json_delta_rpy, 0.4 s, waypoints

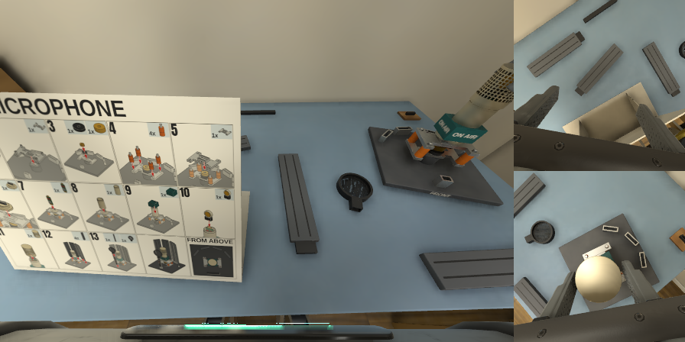R 452 -472 233, 18 33 -93, 88 -48 0, 63. L 464 197 361, 18 -18 -97, -71 -70 0, 110. Base. Head 0 50. Camera 117 0 363, 64 0 -77, 0 -100 0

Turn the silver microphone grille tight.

{"right": {"position": {"x": -0.5, "y": 0.3, "z": -1.8}, "rotation": {"roll": -1.9, "pitch": 1.1, "yaw": 4.5}}, "left": {"position": {"x": 0.0, "y": -0.1, "z": 0.0}}}
